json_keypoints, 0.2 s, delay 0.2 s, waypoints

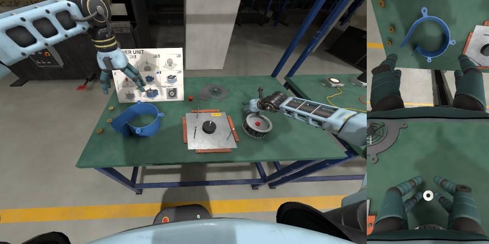R 613 -448 30, 64 -9 -77, -14 -99 0, 20, tips 19 -18 131, 19 19 131, -19 19 131, -19 -19 131. L 544 173 266, 0 0 -100, 0 -100 0, 112, tips 19 66 131, 19 -66 131, -19 -66 131, -19 66 131. Base. Head -6 51. Camera 130 -9 544, 62 -6 -78, -10 -99 0
{"right": {"points": [536.5, -438.0, 122.3, 615.8, -428.4, 30.5, 610.2, -468.5, 30.4], "thumb": [18.6, -17.8, 131.3], "index": [18.6, 18.8, 131.4], "middle": [-18.6, 18.8, 131.4], "ring": [-18.6, -19.1, 131.2]}, "left": {"points": [544.3, 172.5, 386.2, 544.0, 106.8, 266.1, 544.0, 238.5, 266.3], "thumb": [18.6, 66.1, 131.0], "index": [18.6, -66.1, 131.0], "middle": [-18.6, -66.1, 131.0], "ring": [-18.6, 66.1, 131.0]}, "base": [0.0, 0.0, 0.000], "head": [-0.101, 0.892]}

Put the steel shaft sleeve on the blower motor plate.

{"right": {"points": [535.9, -437.9, 119.0, 613.9, -438.3, 27.2, 611.2, -458.1, 27.2], "thumb": [18.6, -2.7, 124.9], "index": [18.6, -4.8, 121.1], "middle": [-18.6, -4.4, 120.7], "ring": [-18.6, 4.2, 121.5]}, "left": {"points": [543.6, 172.9, 386.4, 543.5, 107.1, 266.4, 543.5, 238.8, 266.5]}}
